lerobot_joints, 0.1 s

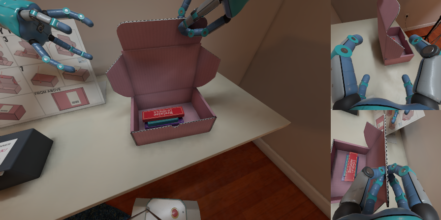R joints 53 43 -46 111 80 -53 84, 467 -57 264, 19 80 -57, 95 -29 -8, 0, tips 0 -6 122, 8 0 122, 0 8 123, -7 0 122. L joints 25 45 -10 95 -71 81 -107, 457 195 233, 1 -89 -46, -67 -35 66, 108, tips 0 61 123, 61 0 123, 0 -61 123, -61 0 123. Torso joints 513. Base. Head 2 46. Camera 166 -29 312, 69 5 -72, 4 -100 -3
{"right_j1.pos": 53.0, "right_j2.pos": 43.3, "right_j3.pos": -46.4, "right_j4.pos": 110.6, "right_j5.pos": 79.6, "right_j6.pos": -52.6, "right_j7.pos": 84.2, "right_grip.pos": 0, "right_thumb_x.pos": 0.0, "right_thumb_y.pos": -5.6, "right_thumb_z.pos": 122.4, "right_index_x.pos": 8.3, "right_index_y.pos": 0.0, "right_index_z.pos": 122.2, "right_middle_x.pos": 0.0, "right_middle_y.pos": 8.0, "right_middle_z.pos": 122.6, "right_ring_x.pos": -6.7, "right_ring_y.pos": 0.0, "right_ring_z.pos": 122.4, "left_j1.pos": 25.2, "left_j2.pos": 44.9, "left_j3.pos": -10.4, "left_j4.pos": 94.7, "left_j5.pos": -71.1, "left_j6.pos": 81.4, "left_j7.pos": -107.0, "left_grip.pos": 86, "left_thumb_x.pos": 0.0, "left_thumb_y.pos": 60.7, "left_thumb_z.pos": 123.5, "left_index_x.pos": 60.9, "left_index_y.pos": 0.0, "left_index_z.pos": 123.2, "left_middle_x.pos": 0.0, "left_middle_y.pos": -60.9, "left_middle_z.pos": 123.5, "left_ring_x.pos": -60.8, "left_ring_y.pos": 0.0, "left_ring_z.pos": 123.3, "t1.pos": 512.8, "forward.pos": 0.0, "left.pos": 0.0, "turn_left.pos": 0.0, "pan.pos": 2.2, "tilt.pos": 45.8}

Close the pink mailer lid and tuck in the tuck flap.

{"right_j1.pos": 47.9, "right_j2.pos": 43.7, "right_j3.pos": -46.3, "right_j4.pos": 115.8, "right_j5.pos": 68.9, "right_j6.pos": -47.5, "right_j7.pos": 83.0, "right_grip.pos": 0, "right_thumb_x.pos": 0.0, "right_thumb_y.pos": 20.0, "right_thumb_z.pos": 102.5, "right_index_x.pos": -25.8, "right_index_y.pos": 0.0, "right_index_z.pos": 91.2, "right_middle_x.pos": 0.0, "right_middle_y.pos": -26.9, "right_middle_z.pos": 90.6, "right_ring_x.pos": 26.9, "right_ring_y.pos": 0.0, "right_ring_z.pos": 89.0, "left_j1.pos": 25.3, "left_j2.pos": 44.8, "left_j3.pos": -10.3, "left_j4.pos": 94.5, "left_j5.pos": -71.1, "left_j6.pos": 81.4, "left_j7.pos": -107.1, "left_grip.pos": 86, "left_thumb_x.pos": 0.0, "left_thumb_y.pos": 60.9, "left_thumb_z.pos": 123.4, "left_index_x.pos": 61.2, "left_index_y.pos": 0.0, "left_index_z.pos": 123.2, "left_middle_x.pos": 0.0, "left_middle_y.pos": -61.2, "left_middle_z.pos": 123.4, "left_ring_x.pos": -61.2, "left_ring_y.pos": 0.0, "left_ring_z.pos": 123.3, "t1.pos": 512.7, "forward.pos": -0.1, "left.pos": 0.0, "turn_left.pos": 0.0, "pan.pos": 2.2, "tilt.pos": 45.8}
